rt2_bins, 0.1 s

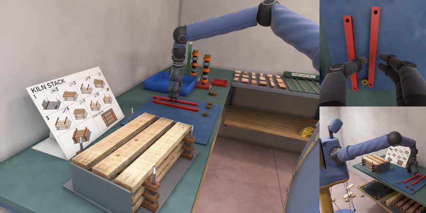R 848 -414 934, 0 0 -100, -24 97 0, 31, tips 0 -27 177, 15 26 178, -15 26 178. Base. Camera 193 617 1372, 55 -74 -39, -79 -61 5

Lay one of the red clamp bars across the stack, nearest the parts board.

0 128 128 119 128 128 128 203 128 128 128 128 128 128 128 128 128 128 128 128
